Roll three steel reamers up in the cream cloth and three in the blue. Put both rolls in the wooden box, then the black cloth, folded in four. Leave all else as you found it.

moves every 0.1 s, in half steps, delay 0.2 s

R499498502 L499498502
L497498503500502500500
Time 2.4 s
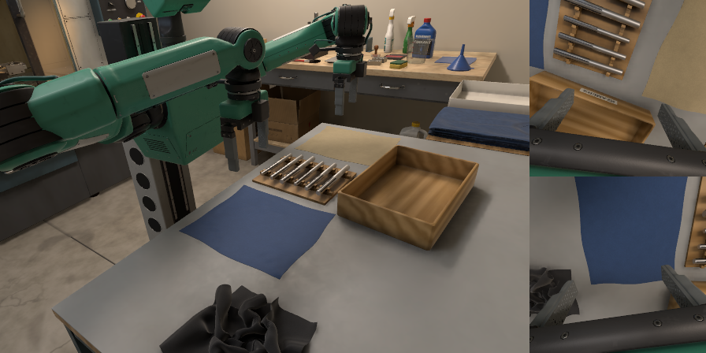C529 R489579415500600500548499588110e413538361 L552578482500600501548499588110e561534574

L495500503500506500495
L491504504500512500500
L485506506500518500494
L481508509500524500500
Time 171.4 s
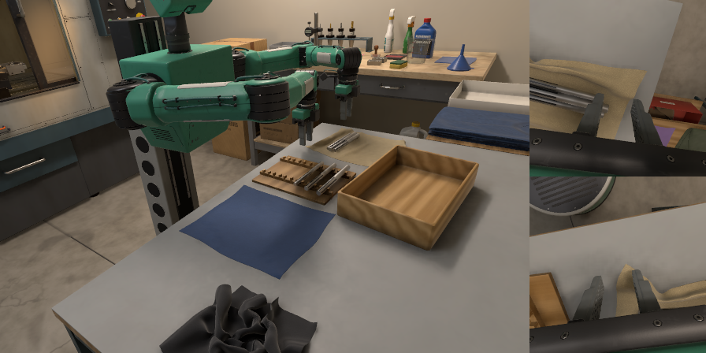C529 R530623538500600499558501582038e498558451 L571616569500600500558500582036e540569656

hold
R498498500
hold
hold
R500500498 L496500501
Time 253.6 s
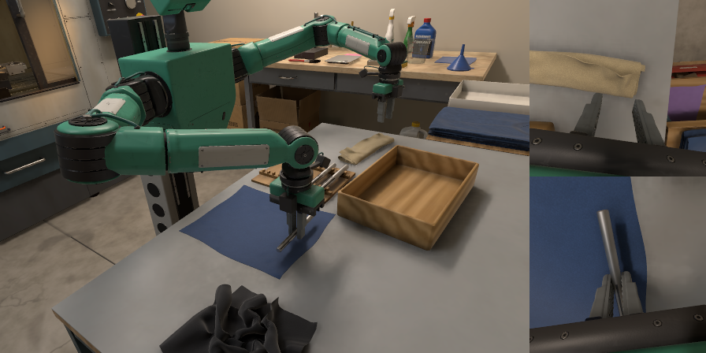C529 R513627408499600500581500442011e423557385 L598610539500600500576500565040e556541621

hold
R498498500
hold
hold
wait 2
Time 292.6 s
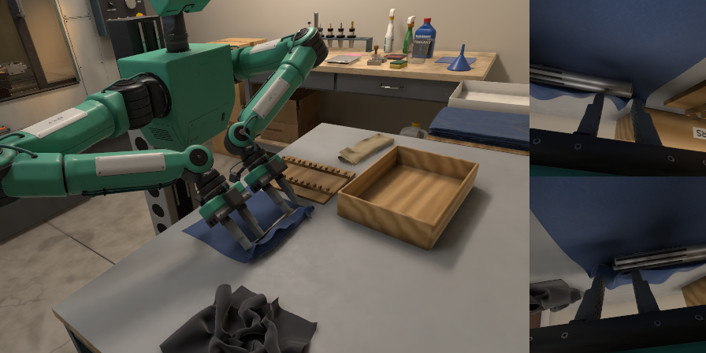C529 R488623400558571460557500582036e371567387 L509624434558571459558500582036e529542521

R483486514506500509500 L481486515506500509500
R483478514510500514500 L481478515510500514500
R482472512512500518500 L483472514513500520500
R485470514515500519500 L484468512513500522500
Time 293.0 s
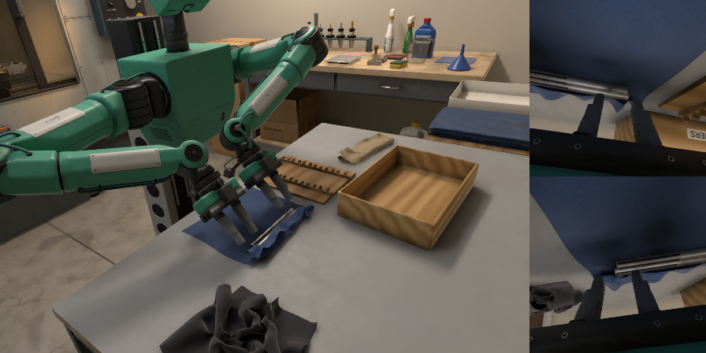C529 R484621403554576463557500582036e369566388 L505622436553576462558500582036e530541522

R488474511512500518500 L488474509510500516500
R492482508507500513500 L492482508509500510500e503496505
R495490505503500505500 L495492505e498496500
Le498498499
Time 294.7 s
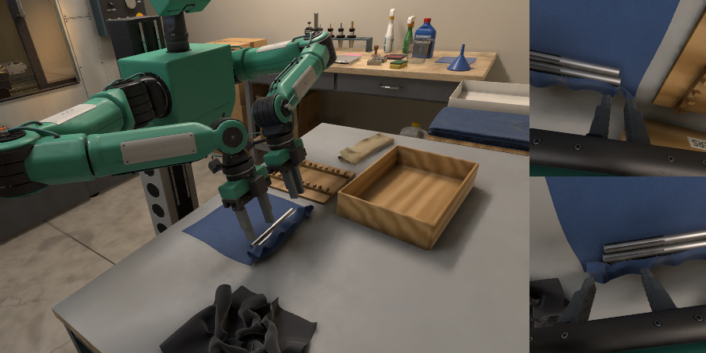C529 R497617399518597487557500582060e394560383 L518618432518598487557500582018e537548528

R532512478510500516500 L534512480512500516500
R523518484507500511500 L523520486507500511500
R512524491503500505500 L513526495503500505500
R504530499500500502500 L504530499500500502500
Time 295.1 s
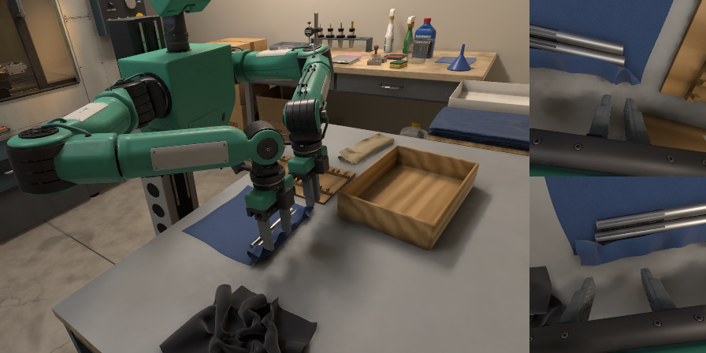C529 R503620395507600495557500582060e406559383 L524622428507600495557500582018e535555523

R497530503 L499532502e497518497
R493528506 L495528505e497510495
R488518511 L488516511e500506498
R481508515 L481508515
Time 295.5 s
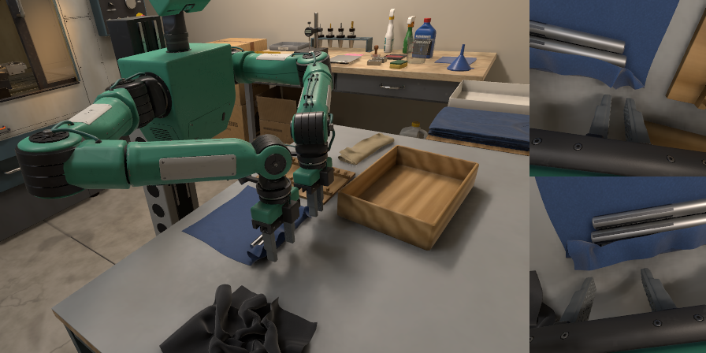C529 R503626395507600495557500582060e407561383 L524628428506600495557500582018e534559522

R481496517 L479496515
R481490517e485492499 L481490515
R483488514 L485488514
R484488512 L485488514
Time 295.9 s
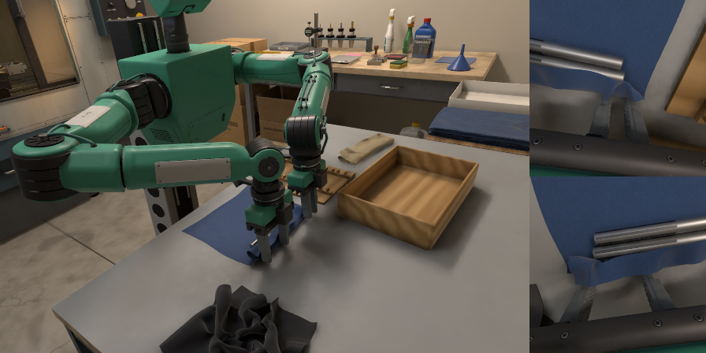C529 R499627398507600495557500582060e404562382 L520628431507600495557500582018e536558524

R484490512 L483490514
R483490514 L483490514
R481492517 L481492515
R479494517 L479494517
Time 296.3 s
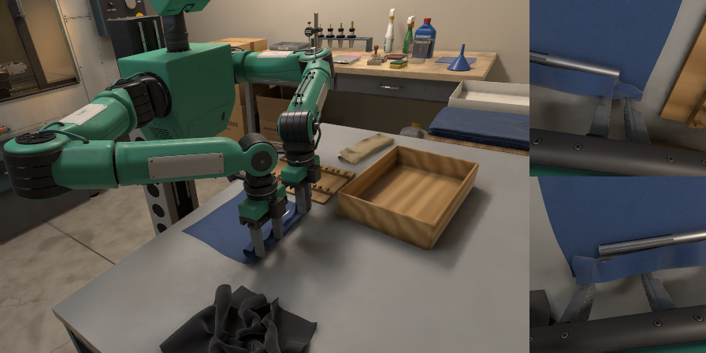C529 R495625400507600495557500582060e401561382 L516626433507600495557500582018e537556525

R477496518 L477496518
R476496518 L477496518
R476494518 L476494518
R476490518502500501500 L476492520500500502500
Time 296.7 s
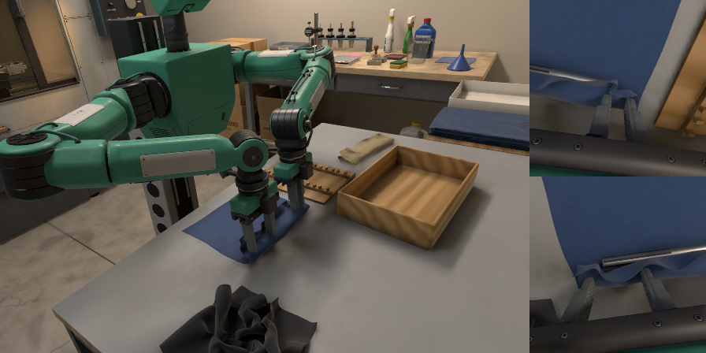C529 R491625404507600495557500582060e397561383 L512626437507600495557500582018e538555527

R476484520503500503500 L474486521503500503500
R476480520503500503500 L474480519503500503500
R479480517503500503500 L479480515
R486486511 L486486511500500502500
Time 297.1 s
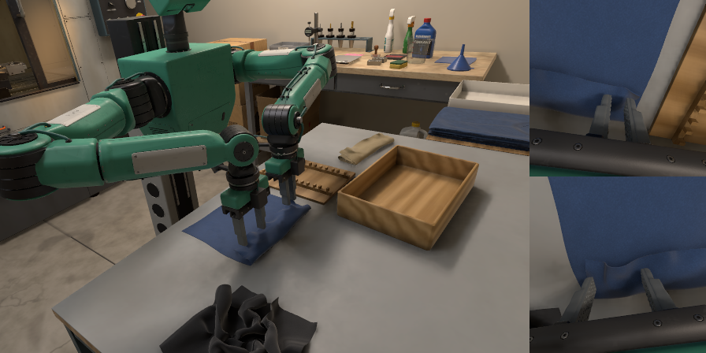C529 R486622407506600496557500582060e393561383 L507623440505600496557500582018e539554528

R494494508 L494494508
hold
L499498502
hold
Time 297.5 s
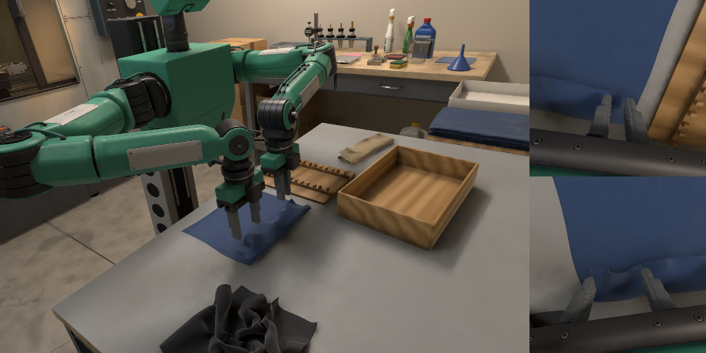C529 R484621408505600497557500582060e392561383 L505622441504600497557500582018e539553528

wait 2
R491496506 L494498508500500502503
R480496511500500502493 L485498514500500502506e500496502
R463498519 L471498525502500501500e501492504
R446498525500500502493 L459498536502500501506
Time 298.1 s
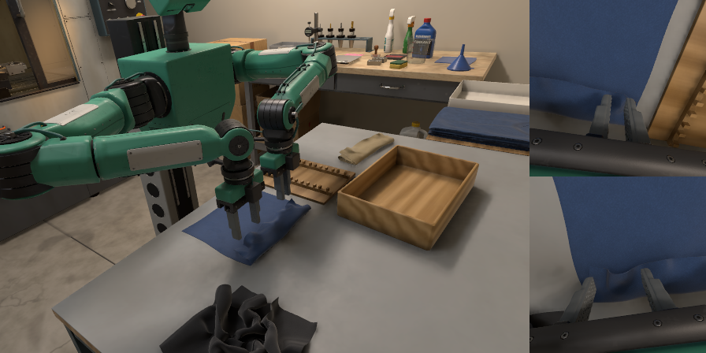C529 R483621409504600497557500582059e391561383 L504622442503600497557501582024e539552529

R431498531503500503500 L447498545502500501500
R424498536503500503494 L442498551503500503505
R424498536503500503500 L440498551
R424500536503500503500 L440502551501500504500e500494502
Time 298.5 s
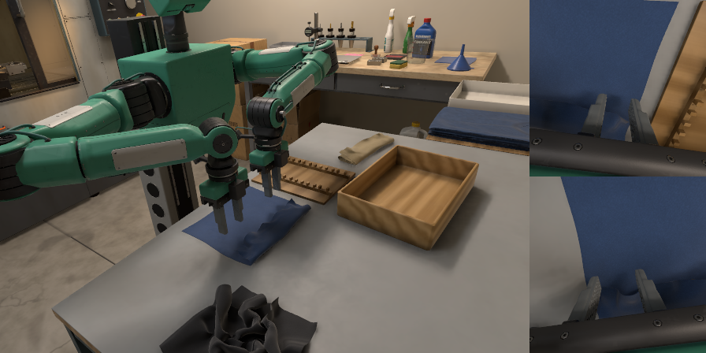C529 R471621414502600499557500582040e379563385 L495622450502600499557500582035e540551530

R430504535 L445504546
R438508535 L450508543502500501500
R450510532500500502500 L457512535
R459510528500500502497 L466512529500500502503
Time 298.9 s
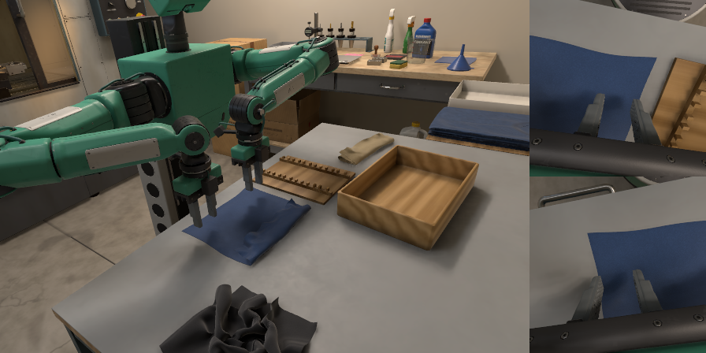C529 R454622422501600500557500582040e366565390 L482623461500600500557500582035e541550531

R470508520 L476508520
R482504512 L485504514
R492500508 L492502508
hold
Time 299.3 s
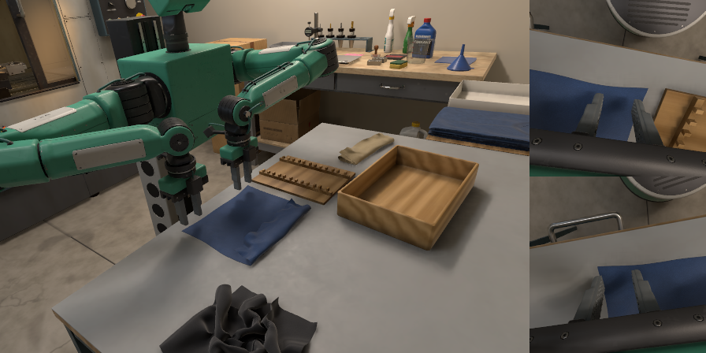C529 R447624426500600500557500582037e360566392 L476625465500600500557500582038e540551530

hold
hold
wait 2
R500502500 L499502504
R500508500 L501508504
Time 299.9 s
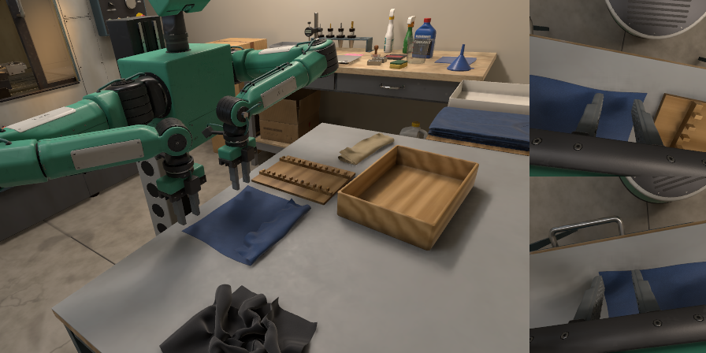C529 R447624426500600500557500582037e360566392 L476625465500600500557500582038e540551530

R502514500 L501514506
R502516501 L502516508
R502514501 L501514506
R502508500 L501510504
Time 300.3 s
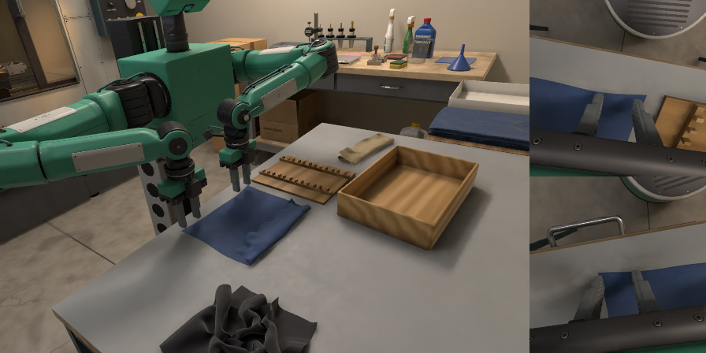C529 R447628426500600500557500582037e361566392 L476628466500600500557500582038e541553530

R500504500
L499500504
hold
hold
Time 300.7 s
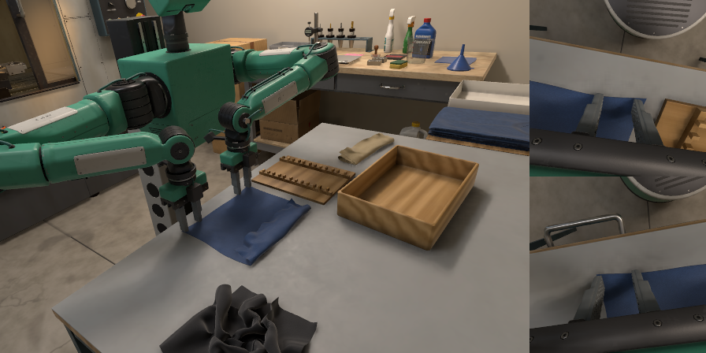C529 R448629425500600500557500582037e361566392 L476630466500600500557500582038e541554531

hold
R500500502 L499500502
R500502502 L499502502
R499502502 L500504502
R499502502 L500504502
R499504502 L499504502
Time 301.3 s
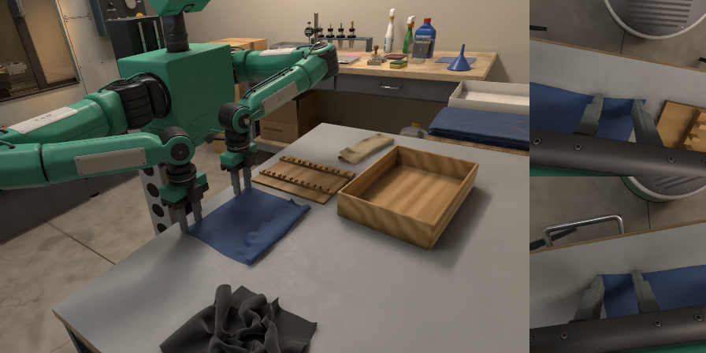C529 R448629425500600500557500582037e361566392 L476630466499600500557500582038e541554530

R501504504500500500492 L499504502500500500494
R501504506 L498504500
R501504506500500500495 L497504497500500500490
R501504506 L495504495
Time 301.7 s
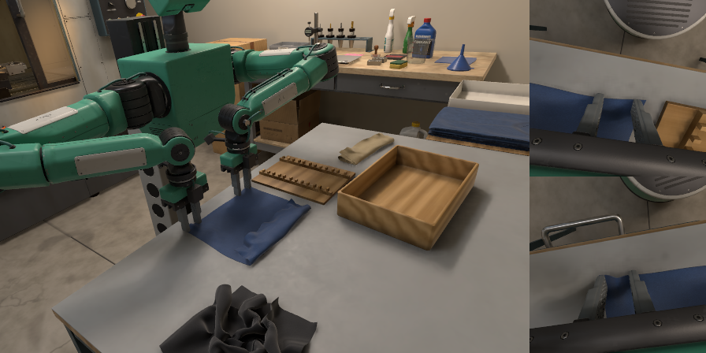C529 R448630426500600500557500582029e361566391 L476631466500600500557500582032e541555530

R501504506500500502494 L495504497500500500490
R504502507 L495502497500500500490
R504502509500500500494 L497504497500500500496
R504502509 L497504497
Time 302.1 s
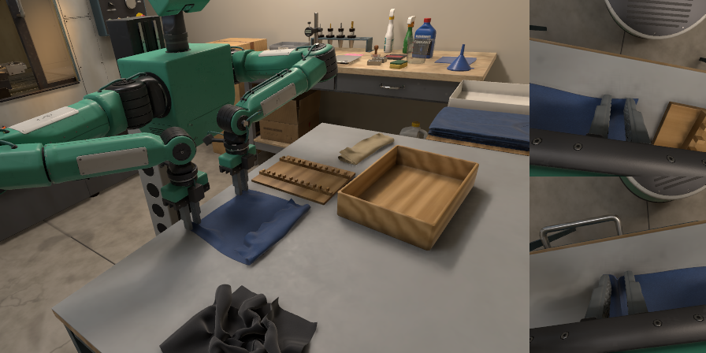C529 R448630427500600500557500582019e363566391 L475631465500600500557500582017e540555529

R502502508500500500496 L495502497498500500494
R504502507 L495502495
R504504507500500500495 L495504497500500500495
R504502507 L495504497
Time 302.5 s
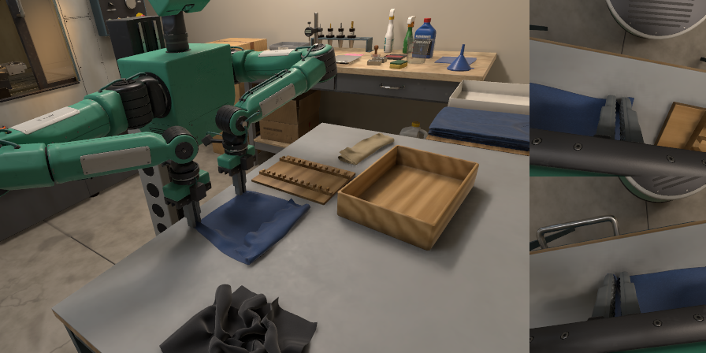C529 R449630428500600500557500582008e364566390 L475631464500600500557500582007e539555528

R502502508 L495504497
hold
L498502500
R501504504
